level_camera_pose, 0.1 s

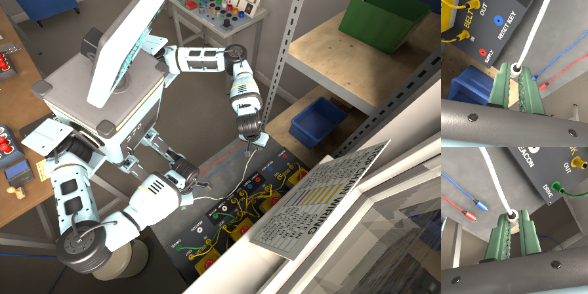R -159 806 205, -18 95 -26, 28 -20 -94, 12. L 157 786 452, 33 94 9, -83 24 51, 12. Base. Camera 983, -1 87 50, 100 1 0
R460702301482595474528480406012 L539697363533594509417524551012 B500500500

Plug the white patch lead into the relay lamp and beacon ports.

R465696296494597477518478404000 L534695351527596498412525541000
